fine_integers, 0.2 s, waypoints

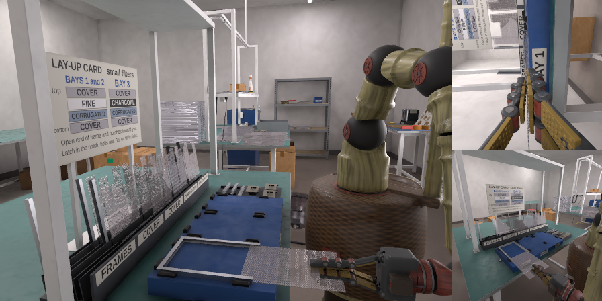R 488 140 798, 61 -79 -2, -1 2 -100, 0. Base. Camera 1003 461 1152, -63 -76 -17, -77 64 -2
48837,13973,79773,-6309,18671,-18299,4,0,0,0

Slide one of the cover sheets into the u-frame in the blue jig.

50005,11680,79412,-6432,18469,-18238,0,-1,-2,1
